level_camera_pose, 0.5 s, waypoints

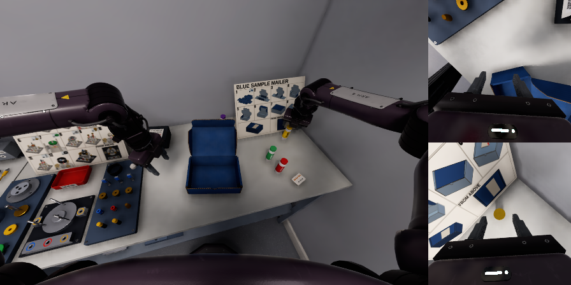R 403 507 558, 23 88 41, 87 0 -48, 57. L -202 463 291, 17 99 0, 32 -5 95, 60. Base. Head 0 49. Camera 625, 0 76 66, 100 0 0
R601627389523588541587500452057 L450616323517599500532495595060 B500500500 E500500

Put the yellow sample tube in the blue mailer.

R602635392523588541587500452058 L449616323
